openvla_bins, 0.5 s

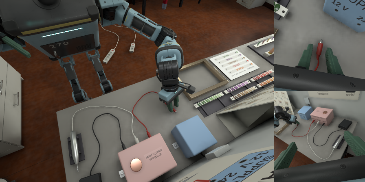R -357 -66 368, 80 57 20, -44 77 -47, 110. L 174 75 633, 26 75 61, -74 56 -37, 30. Base. Camera 595, 2 -54 -84

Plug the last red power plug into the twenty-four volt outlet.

128 128 128 128 128 128 255 129 132 131 128 128 128 1 128 128 128
